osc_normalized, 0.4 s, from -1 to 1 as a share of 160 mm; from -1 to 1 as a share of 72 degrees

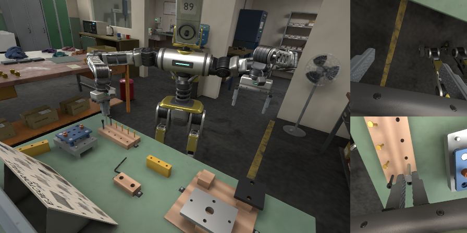R 393 -311 144, 1 0 -100, 95 -32 0, 12. L 365 340 292, 0 0 -100, -26 -97 0, 110. Base. Camera 1112 176 590, -87 -16 -47, -23 97 9

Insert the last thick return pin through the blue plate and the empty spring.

[0.304, -0.358, 0.158, 0.002, -0.001, 0.013, 0.99, 0.000, 0.000, 0.000, 0.000, 0.000, 0.000, -1.00, 0.000, 0.000, 0.000]
